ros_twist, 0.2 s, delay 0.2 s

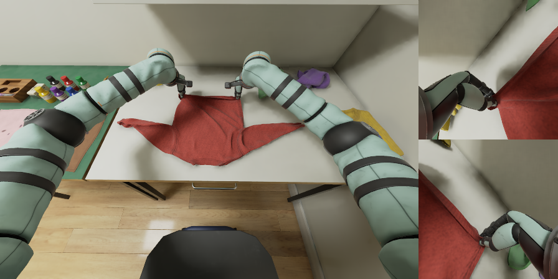R 701 -120 815, 0 0 -100, 100 1 0, 0, tips 13 32 105, 18 41 105, 3 38 105. L 707 117 817, -1 0 -100, -100 10 1, 0, tips 13 -32 105, 18 -43 106, 3 -40 105. Base. Head 0 41. Camera 221 0 1223, 53 0 -85, 0 -100 0

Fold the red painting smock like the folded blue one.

right_twist: {linear: {x: 0.002, y: 0.026, z: 0.026}, angular: {x: 0.00, y: 0.00, z: 0.37}}
right_gripper: {position: 0.000}
right_thumb: {thumb_x: 0.000, thumb_y: 0.000, thumb_z: 0.000}
right_index: {index_x: 0.000, index_y: 0.000, index_z: 0.000}
right_middle: {middle_x: 0.000, middle_y: 0.000, middle_z: 0.000}
left_twist: {linear: {x: 0.002, y: -0.027, z: 0.027}, angular: {x: 0.00, y: -0.01, z: -0.32}}
left_gripper: {position: 0.000}
left_thumb: {thumb_x: 0.000, thumb_y: 0.000, thumb_z: 0.000}
left_index: {index_x: 0.000, index_y: 0.000, index_z: 0.000}
left_middle: {middle_x: 0.000, middle_y: 0.000, middle_z: 0.000}
cmd_vel: {linear: {x: 0.000, y: 0.000}, angular: {z: 0.00}}
head: {pan: 0.00, tilt: 0.00}
